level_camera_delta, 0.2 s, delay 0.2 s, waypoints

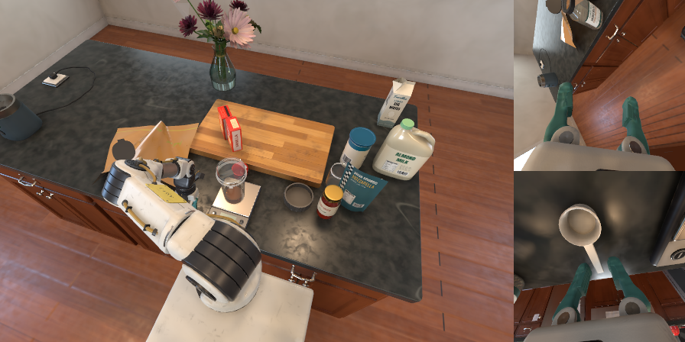R -254 891 466, -5 97 -25, 98 0 -21, 25. L -552 562 93, -3 73 68, 12 68 -73, 72. Camera 917, 0 82 58, 100 0 0

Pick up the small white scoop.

R500500500505500499500 L500500500
